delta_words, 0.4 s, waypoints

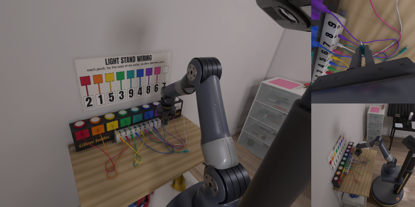R 94 589 820, 2 99 11, 97 1 -23, 12. Base. Camera 712, 3 49 87, 100 -5 0

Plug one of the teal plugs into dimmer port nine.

R left 40 down 30 away 30 ccw 35 close 12 B500500500
